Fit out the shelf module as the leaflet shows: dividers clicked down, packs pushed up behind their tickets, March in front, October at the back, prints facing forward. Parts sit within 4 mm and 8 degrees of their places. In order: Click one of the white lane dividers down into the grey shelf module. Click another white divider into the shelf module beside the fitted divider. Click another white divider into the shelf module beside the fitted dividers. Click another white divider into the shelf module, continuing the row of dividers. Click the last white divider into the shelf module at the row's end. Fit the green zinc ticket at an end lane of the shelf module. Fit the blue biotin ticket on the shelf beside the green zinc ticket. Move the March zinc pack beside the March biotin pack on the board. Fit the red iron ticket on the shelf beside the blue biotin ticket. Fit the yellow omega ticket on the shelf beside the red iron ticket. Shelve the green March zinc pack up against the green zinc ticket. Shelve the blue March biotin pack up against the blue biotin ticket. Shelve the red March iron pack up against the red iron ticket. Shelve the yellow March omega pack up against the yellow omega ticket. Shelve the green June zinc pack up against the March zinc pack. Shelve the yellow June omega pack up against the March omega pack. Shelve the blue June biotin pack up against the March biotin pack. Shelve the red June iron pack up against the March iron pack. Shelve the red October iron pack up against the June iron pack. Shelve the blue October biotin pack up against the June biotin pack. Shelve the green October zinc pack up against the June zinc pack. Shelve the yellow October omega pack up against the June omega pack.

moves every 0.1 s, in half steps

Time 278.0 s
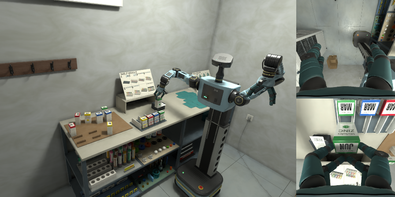C525 R537683670479595523424500435049t518469631i519534631m481509626r481491626e585632724 L670599490500600500439500579112t519566631i519434631m481434631r481566631e716581539

hold
hold
hold
hold
R503516501
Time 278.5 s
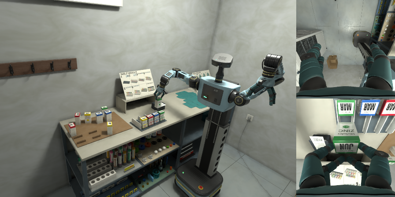C525 R537683670480595523424500435049t518469631i519534631m481509626r481491626e585632724 L670599490500600500439500579112t519566631i519434631m481434631r481566631e716581539

R504530498
R504530500
R504516500
hold
hold
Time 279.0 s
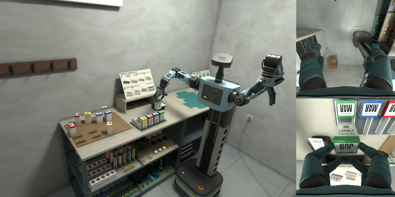C525 R538687669480595524424500435049t518469631i519534631m481509626r481491626e585632724 L670599490500600500439500579112t519566631i519434631m481434631r481566631e716581539

hold
hold
hold
R502518499
R503542497
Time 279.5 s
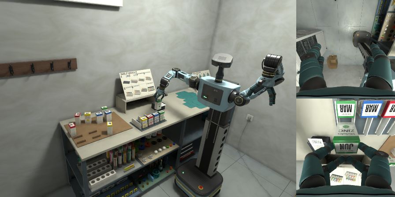C525 R538689669480595524424500435049t518469631i519534631m481509626r481491626e585632724 L670599490500600500439500579112t519566631i519434631m481434631r481566631e716581539

R503574497
R501594497
R504598498
R505588498
R507570497
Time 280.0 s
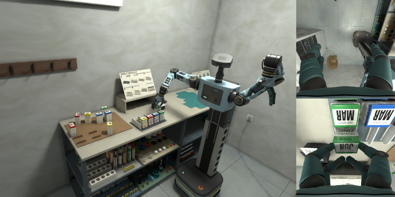C525 R538707669480595524424500435049t518469631i519534631m481509626r481491626e582633722 L669599490500600500439500579112t519566631i519434631m481434631r481566631e716581539

R509554496
R510540493
R508530494
R506522495
R504516498
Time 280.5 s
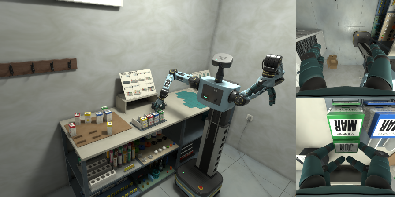C525 R539715667480595524424500435049t518469631i519534631m481509626r481491626e579635720 L670599490500600500439500579112t519566631i519434631m481434631r481566631e716581539

R503510501
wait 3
Rt500513498i499478495
Rt500504499i500493499
Rt500499500i500501500m500501500r500499500
Rt500497500i500503500m500503500r500497500
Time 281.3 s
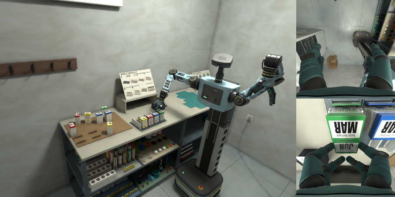C525 R539716667480595523424500435052t518468631i519536631m481509626r481491626e579635720 L670599490500600500439500579112t519566631i519434631m481434631r481566631e716581539

Rt500495500i500505500m500506501r500494501
Rt500483500i500516500m500529505r500471505
Rt500481500i500520499m500534505r500466505
R503498501t500489500i500513500m500531504r500469504
Ri500502500m500519501r500481501
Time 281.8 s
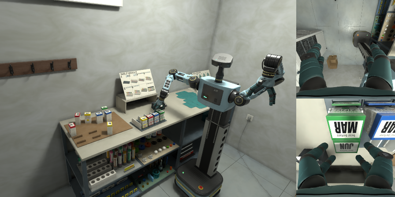C525 R539716667480595523424500435088t518450631i519553631m481539631r481461631e579635720 L670599490500600500439500579112t519566631i519434631m481434631r481566631e716581539

Ri500496500m500510500r500490500
hold
hold
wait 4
R502494499
R502474499
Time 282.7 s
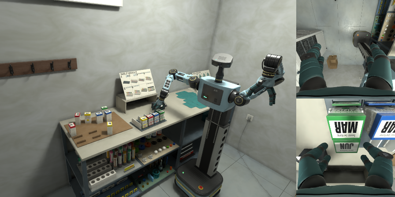C525 R539715667480595523424500435083t518451631i519549631m481548631r481452631e579635720 L670599490500600500439500579112t519566631i519434631m481434631r481566631e716581539

R499452498500504500500
R490440493500530500500
R478442486499560498500
R467460480499588498500
R458478475497606499500
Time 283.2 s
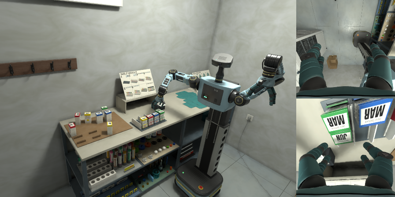C525 R536706666487595527410500457083t518451631i519549631m481549631r481451631e576636718 L670599490500600500439500579112t519566631i519434631m481434631r481566631e716581539

R457492473497616499500
R457498473498620501500
R457498473498620501500
R457498473497620503500e464514455
R457498473497620503500
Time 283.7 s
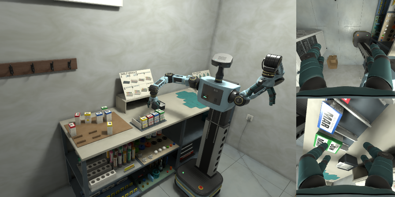C525 R527705660512596526408501539083t518451631i519549631m481549631r481451631e566642707 L670599490500600500439500579112t519566631i519434631m481434631r481566631e716581539

R458498475498620505500
R458500475498618505500
R458500475498618505500
R458500475498620505500
R459498477500620504500
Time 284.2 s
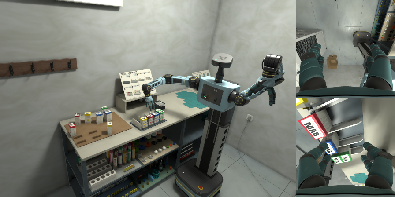C525 R519705654525597508468500595083t518451631i519549631m481549631r481451631e562644700 L670599490500600500439500579112t519566631i519434631m481434631r481566631e716581539

R459498477501620506500
R459498477502620505500
R461500476502620505500
R461498476502620505500
R463498475502620505500
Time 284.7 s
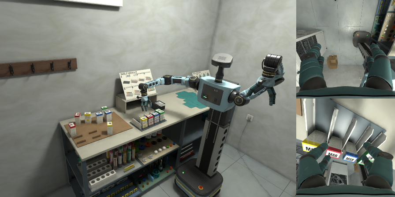C525 R510705649520597489551499586083t518451631i519549631m481549631r481451631e561645699 L670599490500600500439500579112t519566631i519434631m481434631r481566631e716581539

R463498475502620505500
R463498475502620504500
R460498474502620504500e496494495
R461498471503622503500
R461498471503622503500
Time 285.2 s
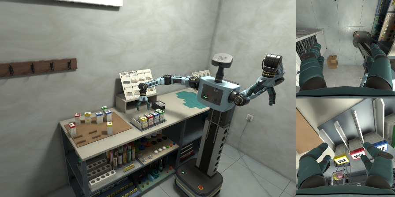C525 R501705643504598481598499519083t518451631i519549631m481549631r481451631e561645698 L670599490500600500439500579112t519566631i519434631m481434631r481566631e716581539

R461498471504622500500
R461498471503620501500
R461498471503620501500
R461500471504620500500
R462500473504618498500
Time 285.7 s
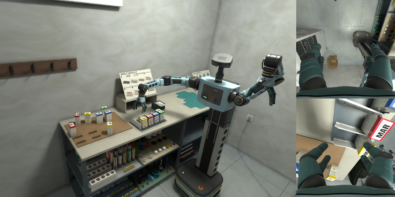C525 R492705637490599487578500438083t518451631i519549631m481549631r481451631e558646692 L670599490500600500439500579112t519566631i519434631m481434631r481566631e716581539

R464498472502614499500
R468498477502596499500
R477498484502574499500
R487498490500544500500
R496498495501522502500
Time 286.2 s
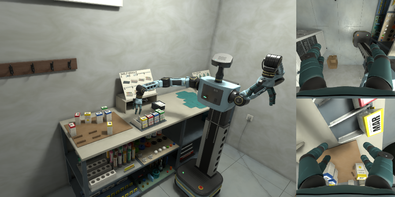C525 R486705633486599496526500404083t518451631i519549631m481549631r481451631e555647682 L669599490500600500439500579112t519566631i519434631m481434631r481566631e716581539

R500498500
hold
hold
hold
B502500500
B508500500
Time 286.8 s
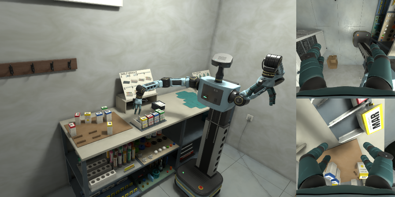C525 R485705633485599497523500403083t518451631i519549631m481549631r481451631e554647681 L670599490500600500439500579112t519566631i519434631m481434631r481566631e716581539

B516500500
B525500500
B534500499
B541500499
B547500499
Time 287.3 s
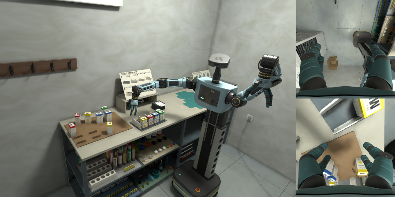C525 R474705624485599497523500403083t518451631i519549631m481549631r481451631e543647672 L658599482500600500439500579112t519566631i519434631m481434631r481566631e704581530

B551499500
B555499500
B557500499
B557500499
B556500499
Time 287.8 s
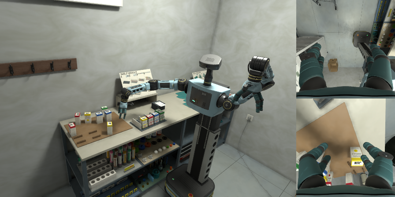C525 R451705608485599497523500403083t518451631i519549631m481549631r481451631e521647656 L635599464500600500439500580112t519566631i519434631m481434631r481566631e682581513

B553500500
B549500499
B544499499
B537500500
B530500500
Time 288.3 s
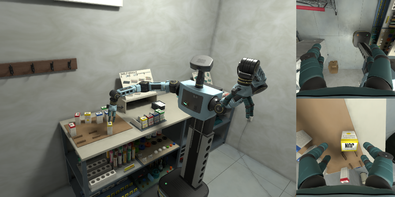C525 R431705593485599497523501403083t518451631i519549631m481549631r481451631e501647642 L615599449500600500440500580112t519566631i519434631m481434631r481566631e662581498

B521500500
B513500500
hold
hold
hold
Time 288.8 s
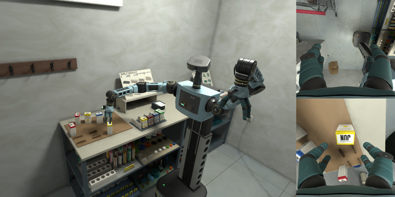C525 R427705589485599497523501403083t518451631i519549631m481549631r481451631e496647638 L610599446500600500440500580112t519566631i519434631m481434631r481566631e658581495

hold
hold
R497512499
R500522500
R501528502
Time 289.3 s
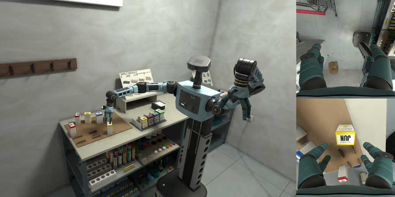C525 R427706589485599497523501403083t518451631i519549631m481549631r481451631e496647637 L610599446500600500440500580112t519566631i519434631m481434631r481566631e657581494

R501528502
R501520502
hold
hold
hold
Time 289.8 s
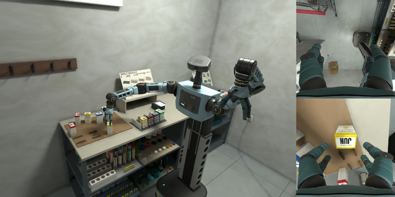C525 R426710589485599497523501403083t518451631i519549631m481549631r481451631e496649636 L610599446500600500440500580112t519566631i519434631m481434631r481566631e657581494

hold
hold
hold
hold
R503512501t500506500i500494500m500494500r500506500
R504526500498498501500t500512500i500488500m500488500r500512500
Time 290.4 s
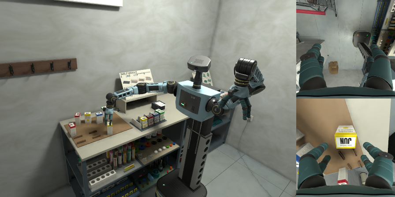C525 R426711589485599497523500403081t518452631i519549631m481548631r481452631e497649636 L610599446500600500440500580112t519566631i519434631m481434631r481566631e657581494

R505536502t500512500i500488500
R505534502t500512500i500488500m500488500r500511500
R503524503t500512500i500488500m500488500r500512500
Rt500512500i500488500m500488500r500512500
Rt500499500i500501500m500489500r500512500
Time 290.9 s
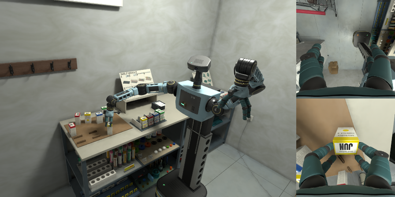C525 R427716590485599496524500403052t518467631i519535631m481531631r481469631e497651636 L610599446500600500440500580112t519566631i519434631m481434631r481566631e657581494

Rt500505499i500491499m500494499r500506499
Rt500511497i500481496m500488496r500511496
Rt500517496i500474494m500483494r500516494
hold
Rt500519496i500472493m500488496r500512496
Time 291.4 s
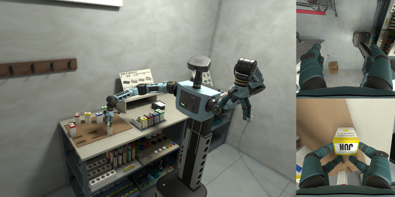C525 R427717590485599496524500403050t518468630i519534631m481513627r481487627e497651636 L610599446500600500440500580112t519566631i519434631m481434631r481566631e657581494

Rm500494498
R502496499r500503499
R502480499
R502456499
R501418502
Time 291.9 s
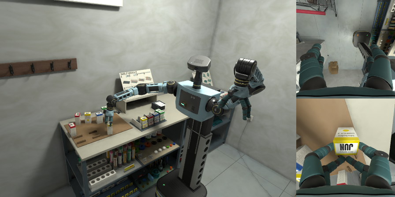C525 R427715589485599496524500403049t518469631i519534631m481507625r481492625e497650637 L610599446500600500440500580112t519566631i519434631m481434631r481566631e657581494

R503382503500498500500
R509356505500486500500
R516348511500468500500
R528378518500436500500
R537418525500408500500
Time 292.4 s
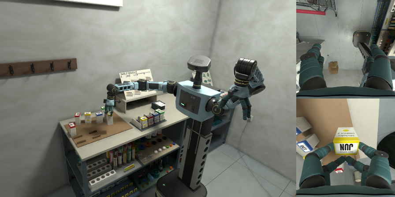C525 R428689590485599494538500407049t518469631i519534631m481507625r481492625e497642642 L610599446500600500440500580112t519566631i519434631m481434631r481566631e657581494

R546458530501388497500
R548480533501378497500
R550494533501376497500
R550498533500374500500
R549498531500374500500
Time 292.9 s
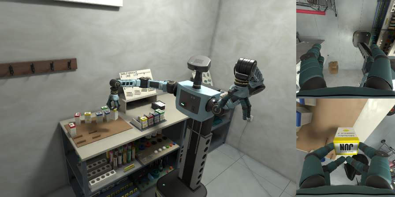C525 R438684596494599485594500465049t518469631i519534631m481507625r481492625e501640651 L610599446500600500440500580112t519566631i519434631m481434631r481566631e657581494

R551498530500374500500
R551498530499376498500
R549498531499376498500
R549500531499376498500
R549498531500376500500
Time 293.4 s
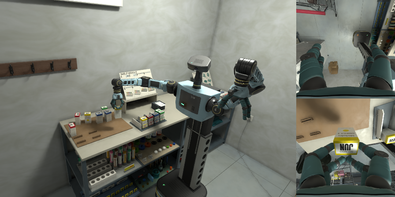C525 R448684603508599486587500550049t518469631i519534631m481507625r481492625e504640657 L610599446500600500440500580112t519566631i519434631m481434631r481566631e657581494

R550498528500376500500
R550498528500376500500
R552498527500376500500
R550498528502376499500
R550498528500376500500
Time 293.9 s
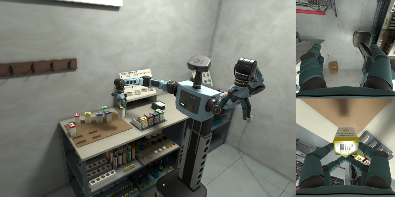C525 R458684608515599497517501599049t518469631i519534631m481507625r481492625e506640661 L610599446500600500440500580112t519566631i519434631m481434631r481566631e657581494

R551498530502376499500
R552498529499376498500
R552498529502376499500
R552498529500376500500
R551498530500376500500
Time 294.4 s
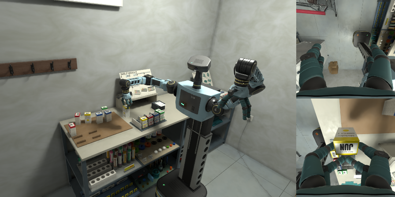C525 R468684615511599510435500576049t518469631i519534631m481507625r481492625e511638667 L610599446500600500440500580112t519566631i519434631m481434631r481566631e657581494

R551500530499376498500
R552500529501376497500
R552498529502378499500
R552498529502378499500e555482545
R551498530500378500500e562486545
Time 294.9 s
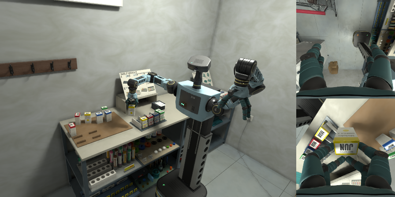C525 R478684621499599515400499498049t518469631i519534631m481507625r481492625e521633676 L610599446500600500440500580112t519566631i519434631m481434631r481566631e657581494

R550498528499384498500
R542498525499402498500
R533500520501426497500
R520500511502454499500
hold
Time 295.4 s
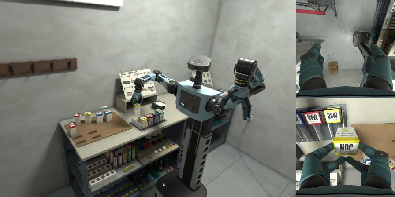C525 R485684625490599512421500438049t518469631i519534631m481507625r481492625e532631683 L610599446500600500439500580112t519566631i519434631m481434631r481566631e657581494

hold
hold
R501498502499500498500
hold
hold
